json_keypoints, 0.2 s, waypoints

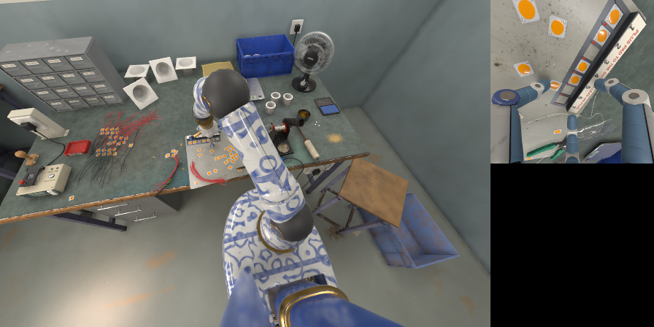R 580 190 792, 29 -1 -96, 96 -5 29, 77, tips 0 -46 147, 41 23 147, -40 23 147. Base. Camera 4 137 1480, 48 -11 -87, -22 -98 0
{"arm": {"points": [544.7, 191.8, 906.8, 533.4, 192.5, 777.8, 625.9, 187.9, 806.1], "thumb": [0.0, -46.3, 146.5], "index": [40.6, 23.1, 146.7], "middle": [-40.1, 23.1, 146.7]}, "base": [0.0, 0.0, 0.000]}

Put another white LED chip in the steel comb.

{"arm": {"points": [547.6, 191.3, 907.5, 536.1, 192.0, 778.4, 629.3, 187.3, 807.0], "thumb": [0.0, -47.3, 146.1], "index": [40.8, 23.3, 146.7], "middle": [-40.3, 23.3, 146.8]}, "base": [0.1, 0.1, 0.000]}
